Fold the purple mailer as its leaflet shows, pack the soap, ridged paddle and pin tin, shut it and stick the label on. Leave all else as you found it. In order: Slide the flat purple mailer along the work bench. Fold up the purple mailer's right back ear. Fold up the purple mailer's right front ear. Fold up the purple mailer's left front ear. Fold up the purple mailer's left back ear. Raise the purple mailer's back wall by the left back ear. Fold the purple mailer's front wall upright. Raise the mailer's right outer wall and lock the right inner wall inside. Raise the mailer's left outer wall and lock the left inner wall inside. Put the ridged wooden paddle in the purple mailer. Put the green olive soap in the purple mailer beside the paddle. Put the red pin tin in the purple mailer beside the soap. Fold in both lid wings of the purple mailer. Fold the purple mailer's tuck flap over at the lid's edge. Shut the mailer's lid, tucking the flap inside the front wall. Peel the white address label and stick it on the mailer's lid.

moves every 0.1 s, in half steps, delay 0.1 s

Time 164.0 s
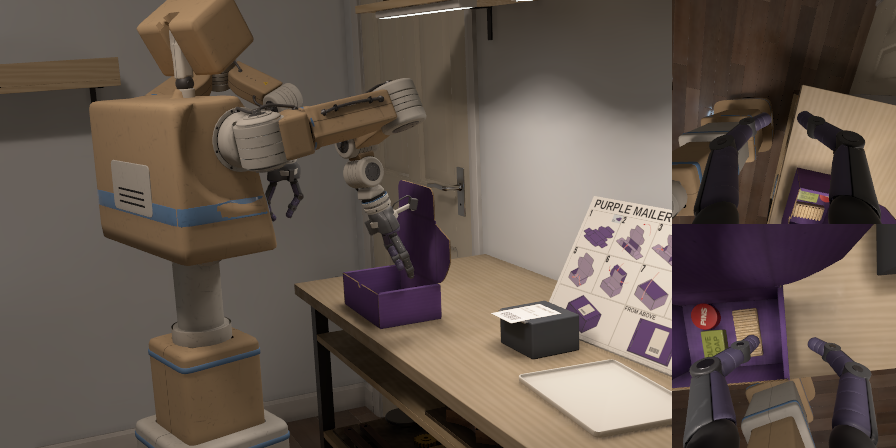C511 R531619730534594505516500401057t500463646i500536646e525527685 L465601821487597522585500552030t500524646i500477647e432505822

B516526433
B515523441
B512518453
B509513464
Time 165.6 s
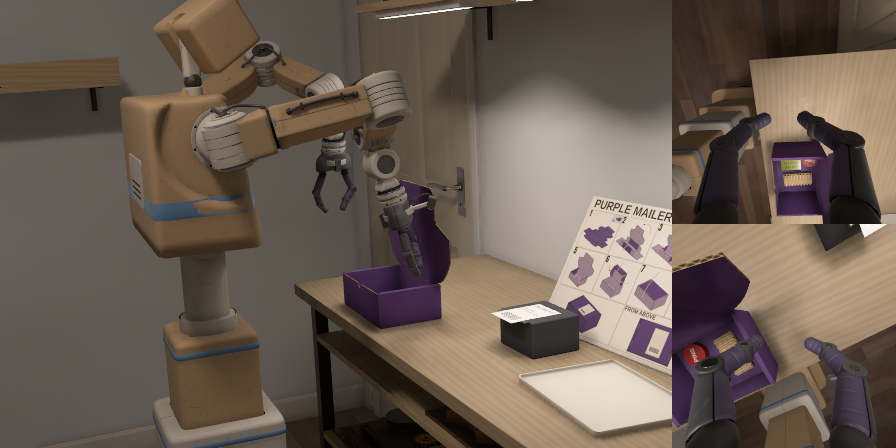C511 R537613717523597500472507404039t500473646i500528646e518521670 L497596820497600508595500531030t500524646i500477647e453505835

R533434477524560532500t500506499i500490498e497470446 L569456484453504484500
R533434477524560532500t500502500i500497500e498484448 L571458483454504483500
R531436478524560532500t500509498i500489497 L569472477463502485500
R531436478524560532500t500501501i500500501e497492463 L568486472469502487500
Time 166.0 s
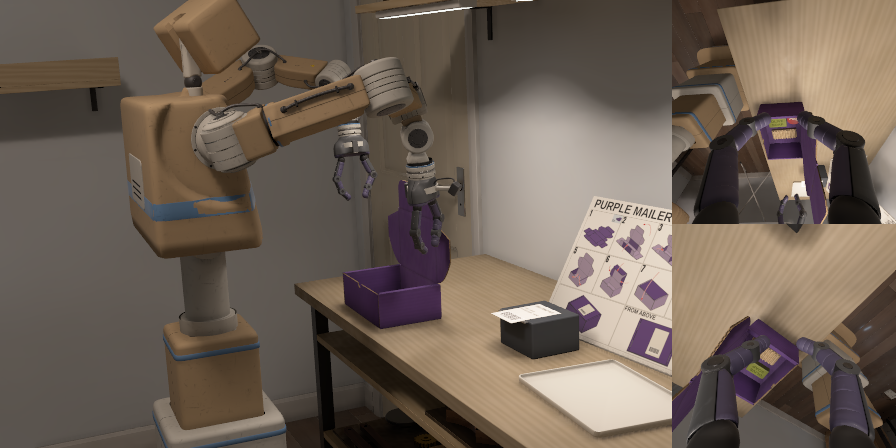C511 R544599713503599512431511428028t500477645i500522645e518516658 L513588816508597476596500529030t500524646i500477647e452508838

R532440483524560532500t500504499i500494499e495488475 L561506462481500494500
R533448494523558530500t500498501i500504502 L555518457491500497500
R530474526519544524500 L548524457
R526504555512528514500 L538522467
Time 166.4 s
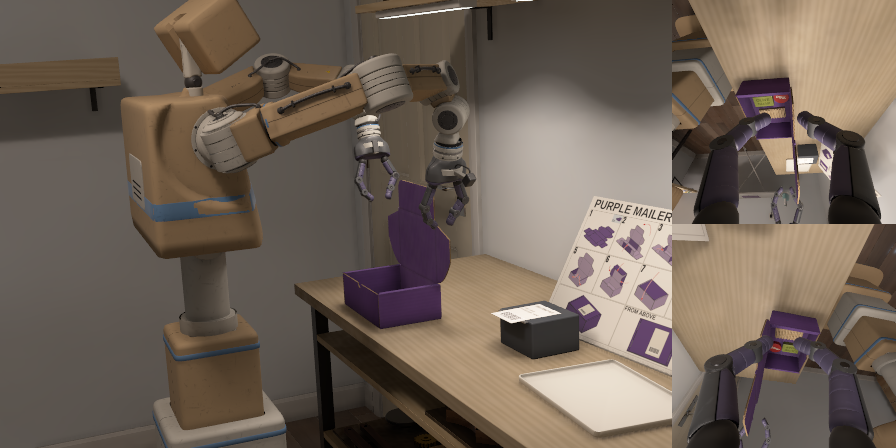C511 R551590714490595530408503461027t500478645i500521646e517516655 L525592807510594467596500528030t500524646i500477647e461514830

R520518567505514507500 L521514481
R511522558
R501514536
hold
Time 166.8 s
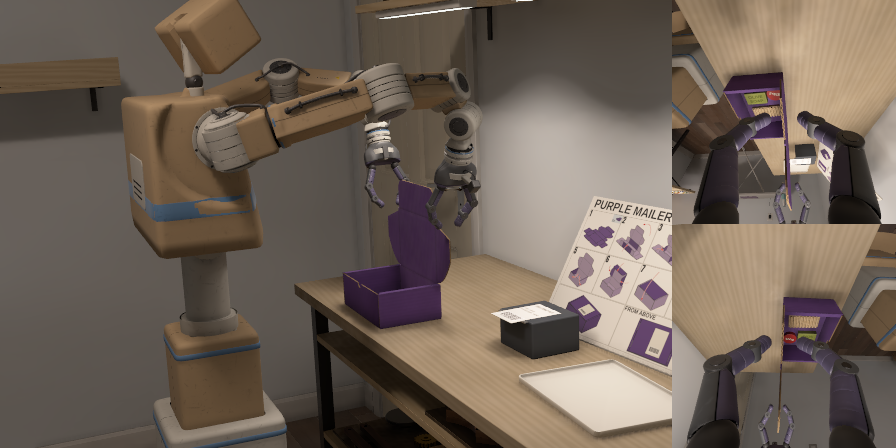C511 R555594726489594532406500467029t500477646i500523647e518519668 L529594805510594467596500529030t500524646i500477647e464516827

R496498498
hold
hold
hold
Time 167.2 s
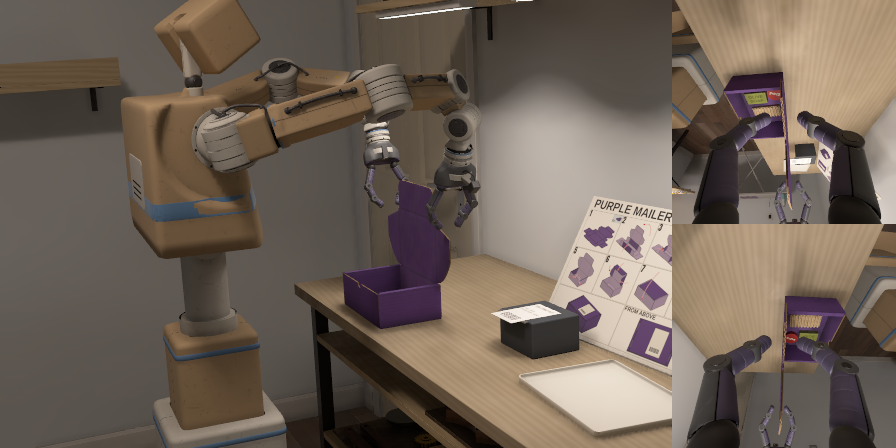C511 R555594726489594532406500467029t500477646i500523647e518519669 L528594805510594467596499529030t500524646i500477647e463516827

R494498499
R492498498
hold
hold
hold
